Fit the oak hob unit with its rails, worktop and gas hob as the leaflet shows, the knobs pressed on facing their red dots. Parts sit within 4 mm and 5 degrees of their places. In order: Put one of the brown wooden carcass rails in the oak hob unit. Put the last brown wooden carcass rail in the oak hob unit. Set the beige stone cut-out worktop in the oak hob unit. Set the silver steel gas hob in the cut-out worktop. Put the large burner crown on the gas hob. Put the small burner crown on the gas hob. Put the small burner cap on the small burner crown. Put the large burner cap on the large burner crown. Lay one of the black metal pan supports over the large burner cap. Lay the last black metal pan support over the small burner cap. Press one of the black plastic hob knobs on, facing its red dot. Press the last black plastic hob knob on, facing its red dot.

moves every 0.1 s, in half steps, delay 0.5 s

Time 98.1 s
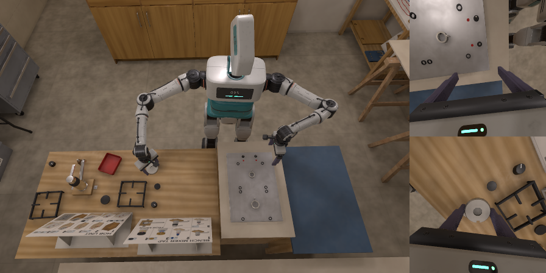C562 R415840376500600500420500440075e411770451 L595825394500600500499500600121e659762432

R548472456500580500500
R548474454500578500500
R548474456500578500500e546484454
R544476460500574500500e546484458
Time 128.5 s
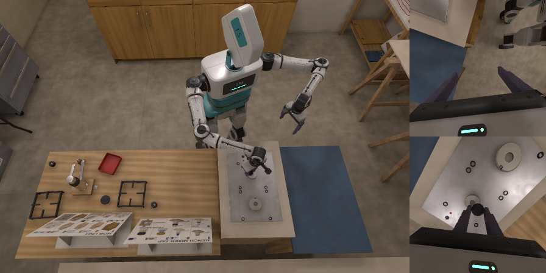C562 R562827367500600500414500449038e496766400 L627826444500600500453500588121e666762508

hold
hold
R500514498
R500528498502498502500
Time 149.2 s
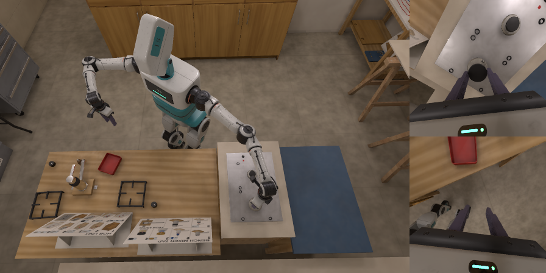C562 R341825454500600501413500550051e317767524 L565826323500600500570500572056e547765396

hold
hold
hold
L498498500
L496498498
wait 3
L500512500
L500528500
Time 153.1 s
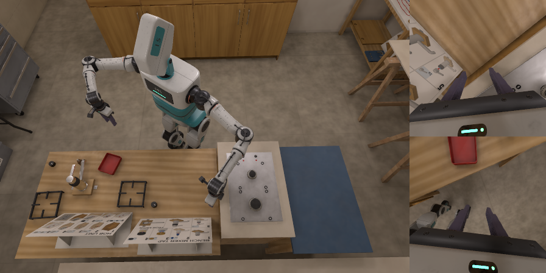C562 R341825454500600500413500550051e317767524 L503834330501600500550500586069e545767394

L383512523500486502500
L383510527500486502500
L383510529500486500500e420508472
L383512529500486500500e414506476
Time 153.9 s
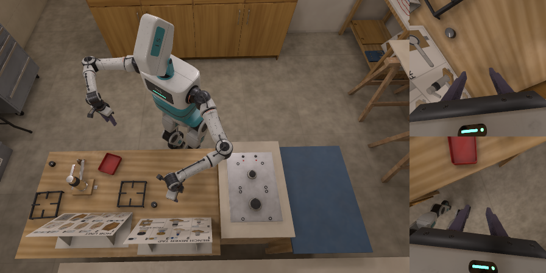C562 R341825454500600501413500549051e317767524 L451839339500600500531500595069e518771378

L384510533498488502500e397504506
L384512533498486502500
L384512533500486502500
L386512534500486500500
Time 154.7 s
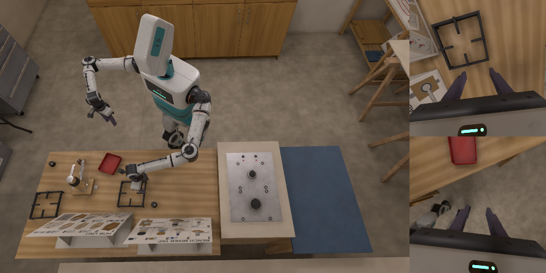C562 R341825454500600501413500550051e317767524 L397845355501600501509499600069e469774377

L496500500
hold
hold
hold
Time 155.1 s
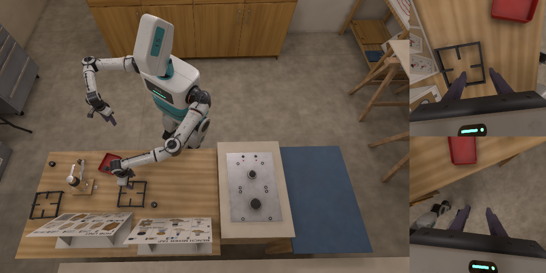C562 R341825454500600501413500549051e317767524 L381846360501600500502500600069e451775385

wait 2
L498516498
L498534496
L498546498498500500500
L498548498
L500538498
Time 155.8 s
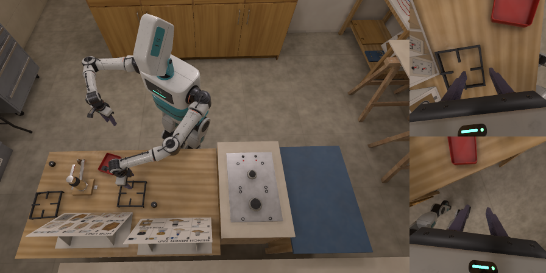C562 R341825454500600501413500549051e317767524 L380846360500600500501500600069e451775386

L500526500
L500514500
hold
hold
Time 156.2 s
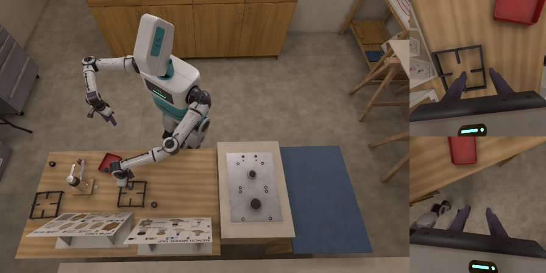C562 R341825454500600501413500550051e317767524 L380854360500600500502500600069e449779387

hold
L500500500500500500460
L500500500500500500460
L500500500500500500460
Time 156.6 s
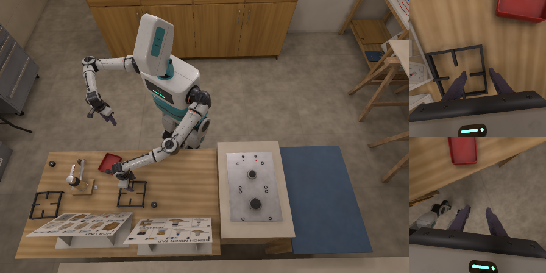C562 R341825454500600501413500550051e317767524 L380859360500600499501501600069e449781388

L500500500500500500460
L500500500500500500490
L500500500500500500490
L500500500500500500490
hold
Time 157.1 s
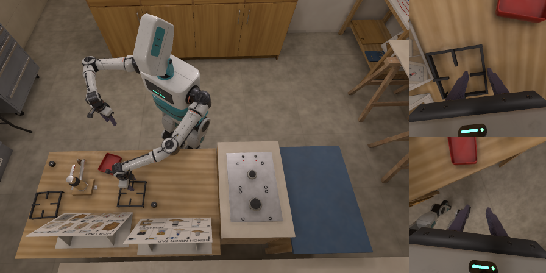C562 R341825454500600501413500550051e317767524 L380859360500600500501500600048e449781388

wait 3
L500482500
L502460500500498500500e509474489
L521436492498492500500
L546424484498486500500
L577438475498480502500
L599458469498474500500
L610468466500470500500
L610468466500470500500e609486474
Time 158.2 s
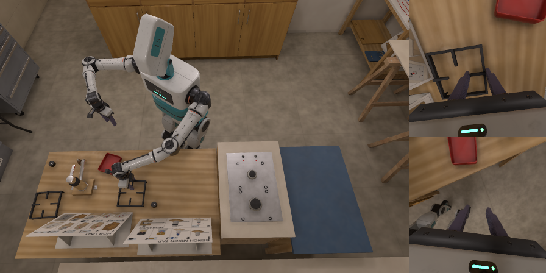C562 R341826453500600501413500549051e317767524 L380856360500600501501499600048e450779387

L611470468498470500500e606484482
L611468468498470498500e601484491
L610468466498472498500e597484499
L610468466498472498500e592482505
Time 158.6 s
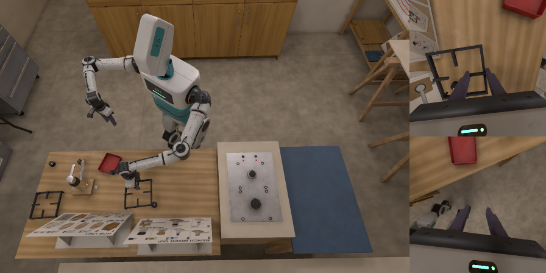C562 R341825454500600501413500549051e317767524 L398843354500600500483500599048e473774376

L609470470498470498500
L609468470498470498500
L611468472498470498500
L611470474498470498500
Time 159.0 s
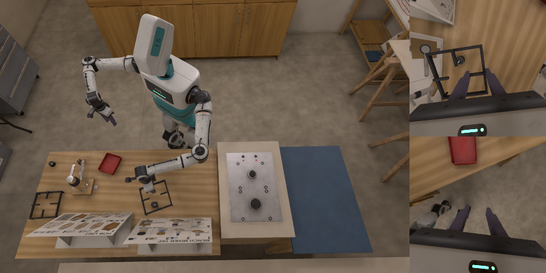C562 R341825454500600501413500549051e317767524 L422837347499600501461499592048e496771373

L611470476500470498500
L611470476500472498500
L611470478498472498500
L610470480498470498500
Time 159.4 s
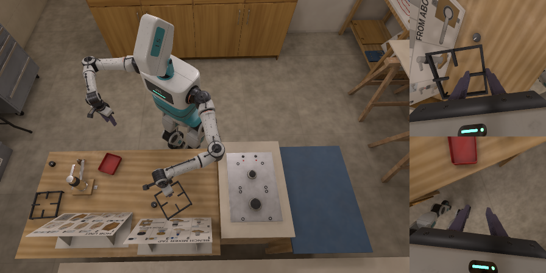C562 R341825454500600501413500549051e317767524 L443832341500600500444499583048e510769375

L612470482498470498500
L612470484498470496500
L612470484498470496500
L612470484498472498500
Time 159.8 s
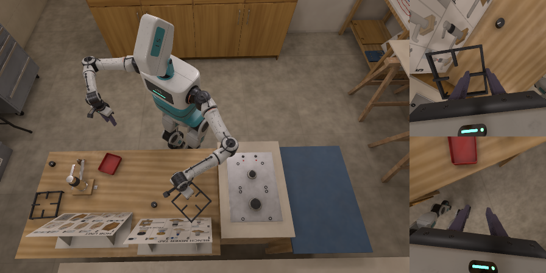C562 R341825454500600501413500550051e317767524 L471826335499600501425498566048e530767383

L612468486498472498500
L612468488498470496500
L612470486498470496500
L612472486500470496500
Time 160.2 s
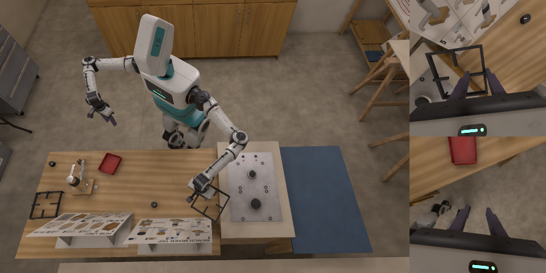C562 R341825454500600501413500550051e317767524 L495820331499600501412499547048e541766391

L614476487498470496500
L610484486498472496500
L591516490498476498500
L567548492500482496500
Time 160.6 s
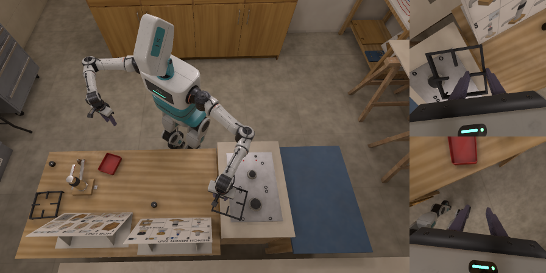C562 R341825454500600501413500550051e317767524 L520814328499600501403499526048e547764396

L539558496501490494500
L510548499
L500526502
hold
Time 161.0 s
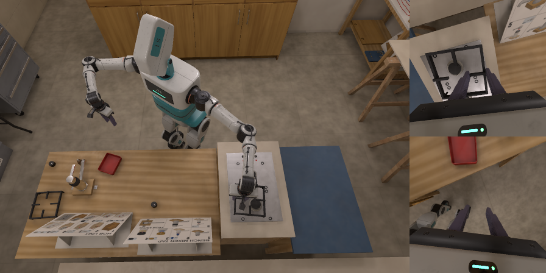C562 R341825454500600501413500549051e317767524 L544811324498600500400498505048e548764397

hold
hold
hold
hold
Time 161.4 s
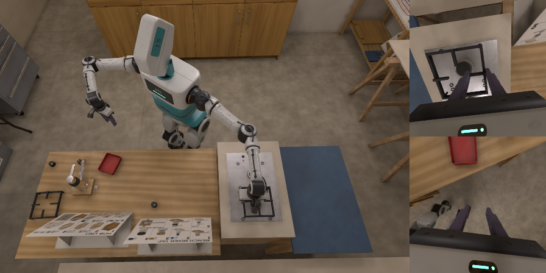C562 R341825454500600501413500550051e317767524 L550823324499600500400499498048e549765398

hold
L500506500498500496500
L500516500
L500526500500502496500
L500530500
L500530500
L500524500
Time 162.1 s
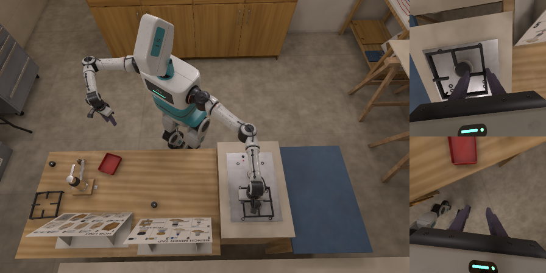C562 R341825454500600501413500550051e317767524 L550824324499600500400499498048e549765398

L500516500
L500508502
hold
hold
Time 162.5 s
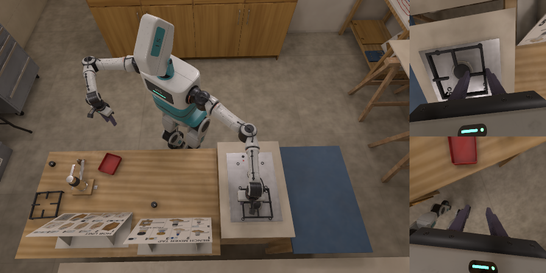C562 R341825454500600501413500549051e317767524 L550831323500600500400500499048e549766399

L502498500
hold
hold
hold
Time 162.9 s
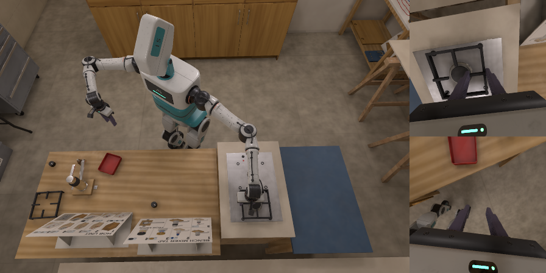C562 R341825454500600501413500549051e317767524 L550834324500600500400500499048e550766399

L500502500500500500513
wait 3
L500492500
L500474500
L490452495500506500507
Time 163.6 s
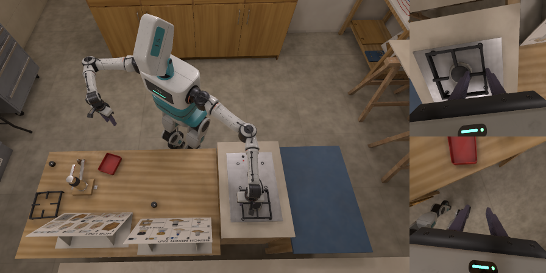C562 R341825454500600500413500550051e317767524 L550834324500600500400500499050e549766399

L473432487500518500500
L454422478500532500500
L439424468500544500500
L439436468500546498500
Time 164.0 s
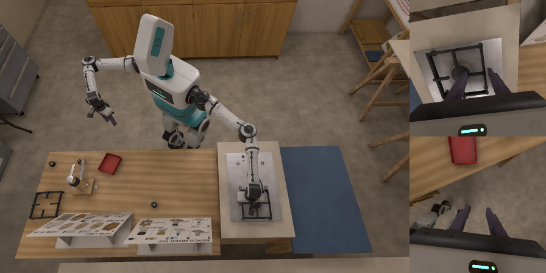C562 R341825454500600501413500550051e317767524 L551832323500600500400500499061e549766399

L450454475500536498500
L469472485500522500500
L487488493500510500500
hold
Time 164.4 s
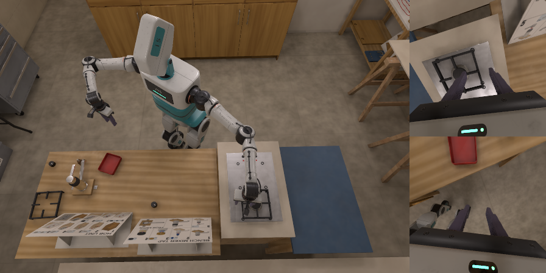C562 R341825454500600501413500550051e317767524 L543818320500600500401500517068e546765395

hold
hold
hold
B499500499
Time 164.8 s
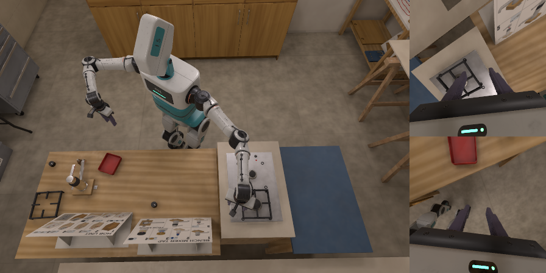C562 R341825454500600501413500549051e317767524 L534809315500600500408500539068e537763388

B491500490
B478501475
B463501458
R501498506 L500496504 B451502445
B445503439
B445503439
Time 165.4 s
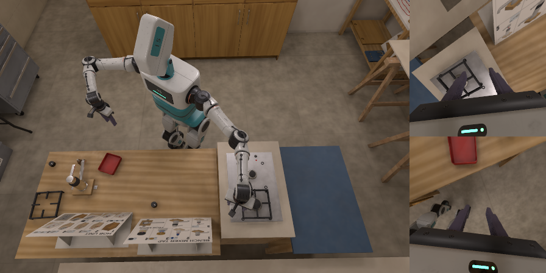C562 R341826455500600501414500550051e318767527 L533810315501600500408501540068e537763388

L500502498 B451503445
B462502456
L500502498 B476501472
B491500489
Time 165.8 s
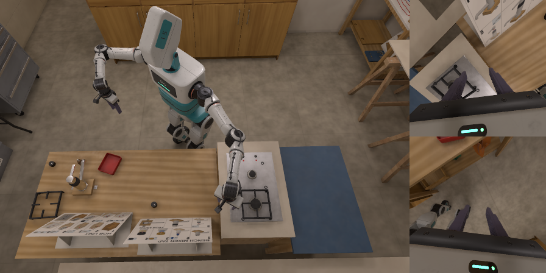C562 R347826483500600501421500561051e331767551 L519809319500600500414501552068e533763389

R498500496 L502502498
hold
hold
hold
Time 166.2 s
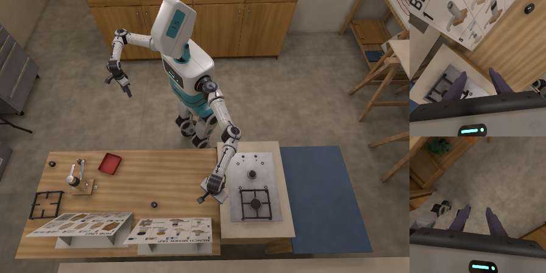C562 R361825516500600500432500573051e359767590 L504809326500600499424501565068e528763394

R500500500 L500500500
hold
hold
hold
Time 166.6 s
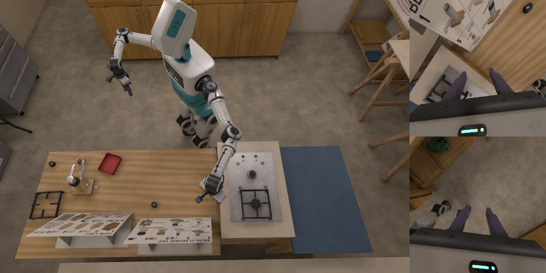C562 R360825515500600500432500573051e359767589 L503810326500600500424501565068e528764394

B501500499
B506500494
B514500486
B524500476
L494502499 B533499466
R498502500 B541498457
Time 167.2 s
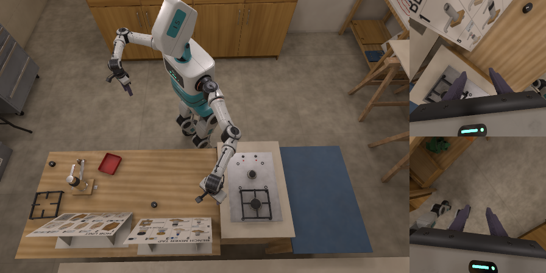C562 R360825515500600500432500573051e359767590 L503810326500600499424501565068e528764394

R498502502 L496500500 B548498450
L496498500 B555497443
B560496438
B564496434
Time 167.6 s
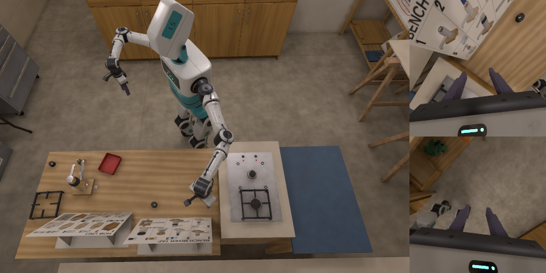C562 R352825518500600500437500578051e356767592 L482810319500600499429500570068e511764385

R500500502 B567496431
L500500500 B568496429
B568495429
B567495430
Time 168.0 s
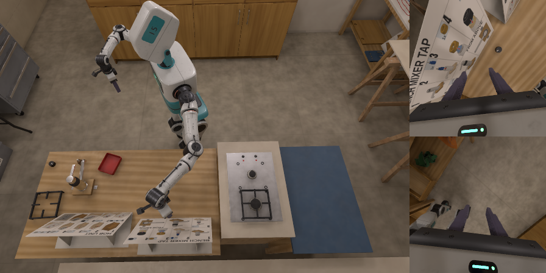C562 R336825526500600500449500586051e351767598 L435810310500600500439500580068e480764373

B565496432
B561497436
B556497442
B549497448
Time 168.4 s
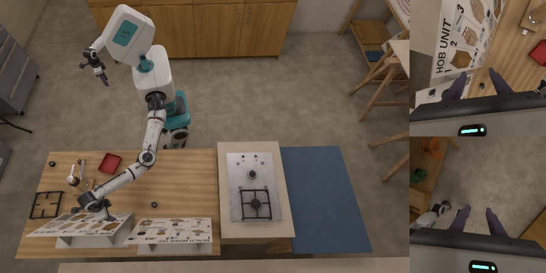C562 R311825543500600500471500596051e343767611 L356810310500600500460500592068e408763361

B542498455
B535499464
L504500496 B526499473
R500500498 B517500482
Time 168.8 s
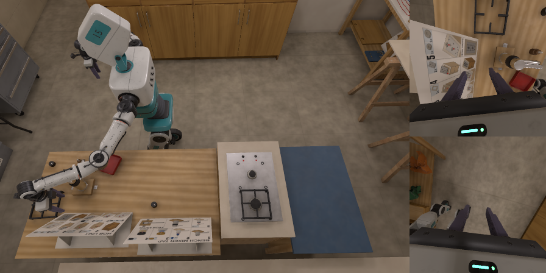C562 R296825560501600500488500599051e340767619 L300810322500600500477501597068e366763362

L506498499 B508500492
hold
R500498498
hold
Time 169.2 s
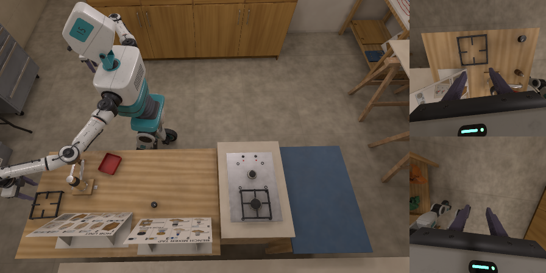C562 R287825574501600500502500600051e338767629 L258810338501600499490501600068e323763371

hold
L496524502
L493550505
L491580509500502500500
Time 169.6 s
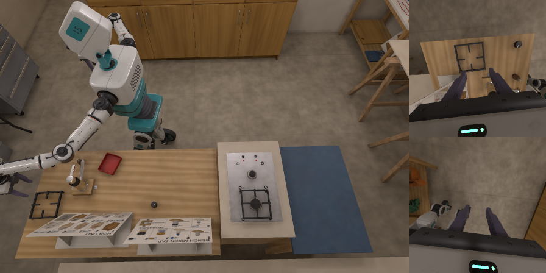C562 R286825575501600500503500600051e337767629 L255810340500600499492501600068e320764371

L487600511
L487610511500502500500
L485608513
L489588509502502500500
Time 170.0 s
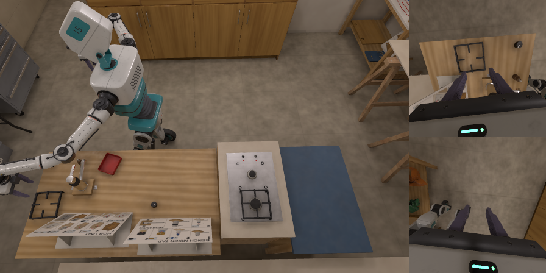C562 R286825575501600500503500600051e337767629 L254815341500600499492501600068e321765371

L491560507
L496530504500502502500
hold
hold
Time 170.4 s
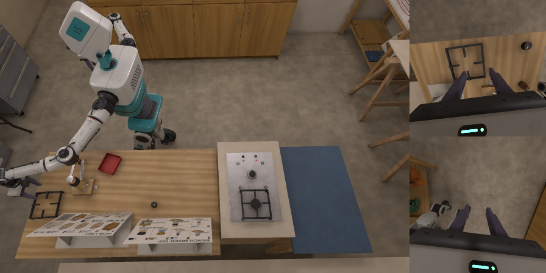C562 R286825575501600500503500600051e337767629 L251838343501600499493501600068e321771371

hold
hold
hold
hold
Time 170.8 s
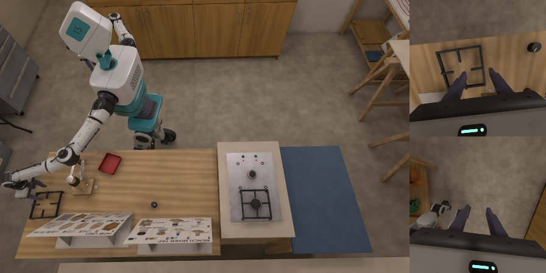C562 R286825575501600500503500600051e337767629 L250846344500600500494500600068e320774372

hold
hold
L502500498
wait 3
L500516498
L500534498
L498546500
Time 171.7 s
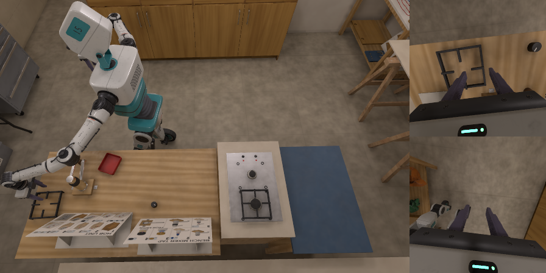C562 R286825575501600500503500600051e337767629 L250846344500600500494500600068e320773372

L498548500
L500538500
L500526498
L500514500
hold
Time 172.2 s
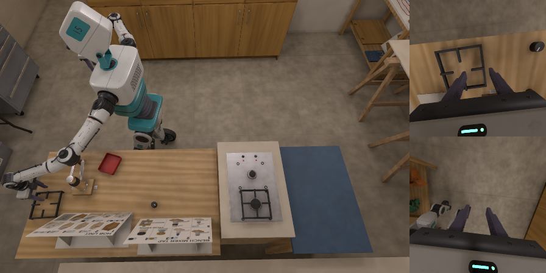C562 R286825575501600500503500600051e337767629 L250850344500600500494500600068e320775372

hold
hold
L500498500500498500460
L500500500500498500460
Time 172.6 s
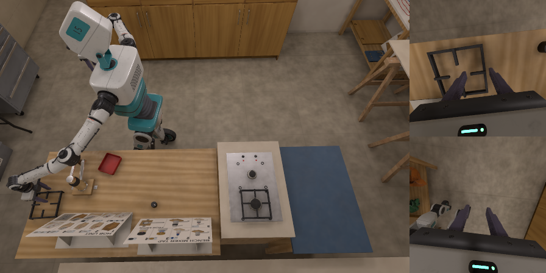C562 R286825575501600500503500600051e337767629 L250858344500600500494500600068e318778373

L500500500500500500460
hold
L500500498500500500460
L500500498500500500490
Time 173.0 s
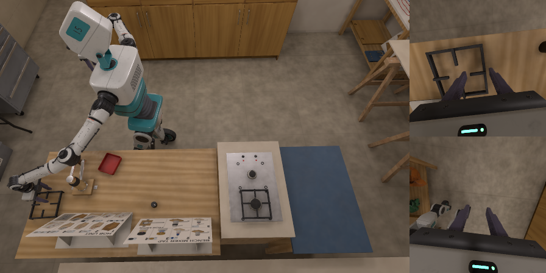C562 R286825575501600500503500600051e337767629 L250859344500600500494500600068e318778373

L500500500500500500490
L500500500500500500490
hold
hold
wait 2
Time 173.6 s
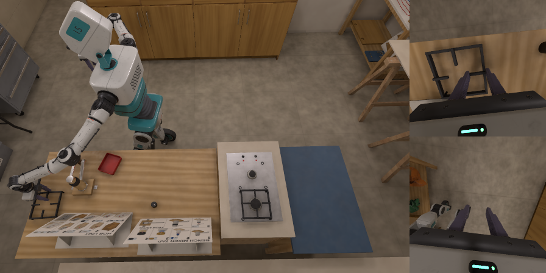C562 R286825576501600500503500600051e337767629 L250859344500600500494500600048e318778373

L500480500
L500456500
L498420498
L500392500e509462489
L500378500e507462493
L502374500e500468496
L502374502e490470501
L500374502e481470506
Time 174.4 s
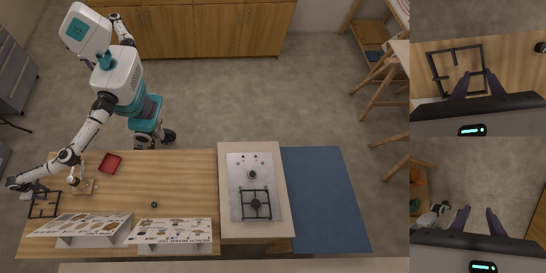C562 R286825575501600500503500600051e337767629 L250850344500600501494499600048e319775372

L500376502e475462514
L502378502e470454517
L504392500498500500500
L508410497498498500500e480452518
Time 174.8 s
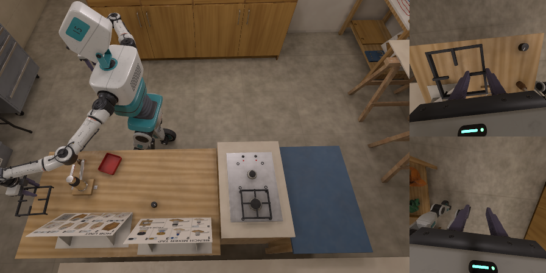C562 R286825575501600500503500600051e337767629 L251824344500600500493500600048e319768372

L513420491498496500500e495442514
L539430469496486500500e520446502
L563444452496476502500e541458486
L565468450498474500500e546476484
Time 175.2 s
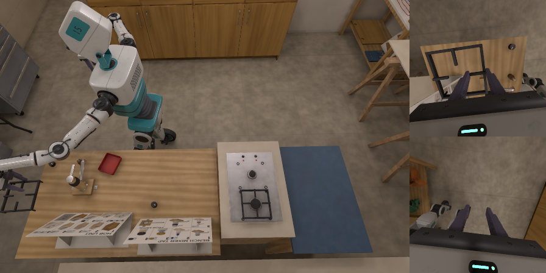C562 R286825575501600500503500600051e337767629 L251798344500600501493499600048e313759375

L548486462500482500500e533488487
L524496480498492500500e519498494
L507496495e508500499
hold
